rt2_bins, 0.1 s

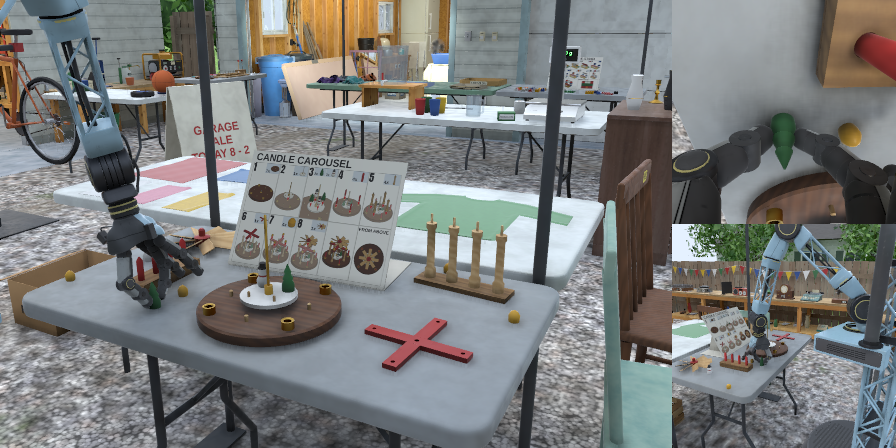R 545 203 33, 13 -22 -97, 96 28 6, 16, tips 0 -22 176, 30 113 166, 0 18 178, -30 113 166. Base. Camera -28 -978 578, 65 69 -30, 72 -69 -1

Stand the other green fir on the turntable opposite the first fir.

0 128 128 128 128 128 128 252 128 128 128 128 126 129 128 128 128 128 126 129 128 128 128
